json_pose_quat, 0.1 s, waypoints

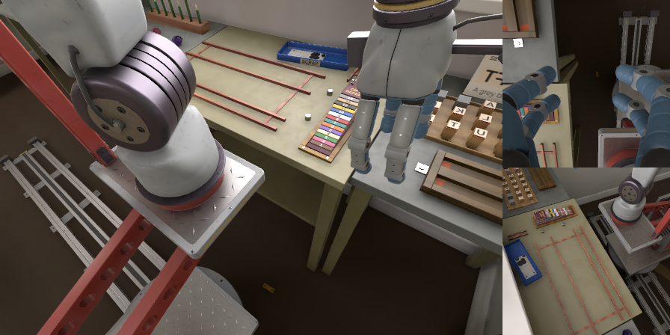R 431 -312 982, 0 -21 -98, -100 0 0, 64, tips 19 -40 147, 18 40 147, -18 40 147, -18 -40 147. Base. Camera 174 -321 1225, 43 44 -78, 60 -79 -11
{"arm": {"position": [0.431, -0.312, 0.982], "rotation": [0.072, 0.704, -0.703, 0.076], "gripper": 0.064, "thumb": [0.019, -0.040, 0.147], "index": [0.018, 0.040, 0.147], "middle": [-0.018, 0.040, 0.147], "ring": [-0.018, -0.040, 0.147]}, "base": [0.000, 0.000, 0.000]}

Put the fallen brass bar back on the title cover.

{"arm": {"position": [0.431, -0.312, 0.981], "rotation": [0.073, 0.704, -0.702, 0.075], "gripper": 0.065, "ring": [-0.018, -0.041, 0.147]}, "base": [0.000, 0.002, 0.000]}
